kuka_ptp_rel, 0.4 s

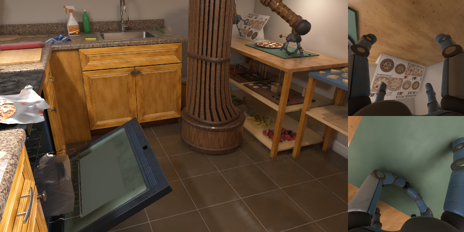R joints 77 56 -99 111 55 -94 61, 564 -380 811, 0 0 -100, 90 -44 0, 14, tips 0 -17 162, 140 0 162, 0 17 162, -141 0 162. L joints 26 11 -24 125 -1 -99 -37, 687 301 946, 58 10 -81, -68 60 -41, 195, tips 0 110 179, 110 0 179, 0 -110 179, -110 0 179. Torso joints 368. Base. Camera -1848 -1466 1353, 61 66 -43, 74 -68 0

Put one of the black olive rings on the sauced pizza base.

R: PTP_REL {A1 -1.06, A2 1.22, A3 1.61, A4 1.29, A5 1.73, A6 -1.52, A7 1.39}
R: GRIP(10.4)
R: SET_index({index_x -1.7, index_y 0.0, index_z 1.4})
R: SET_ring({ring_x 2.9, ring_y 0.0, ring_z 2.3})
L: PTP_REL {A1 0.02, A2 -0.06, A3 0.01, A4 -0.06, A5 0.00, A6 0.12, A7 -0.03}
